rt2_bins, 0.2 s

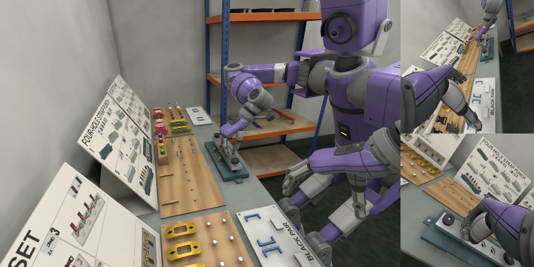R 456 -70 65, 3 -2 -100, 100 2 3, 6, tips 15 35 124, 24 55 125, 6 56 125, -10 42 56. L 411 315 186, 0 -1 -100, -59 81 -1, 96, tips 15 12 123, 21 -106 124, 4 -106 125, -13 -107 122. Base. Camera 696 554 478, -18 -88 -45, -98 21 -3

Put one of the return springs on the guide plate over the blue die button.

0 128 127 128 128 127 128 255 128 128 128 128 128 128 128 128 128 128 128 128 128 128 128 128 128 128 0 128 128 128 128 128 128 128 128 128 128 128 128 128 128 128
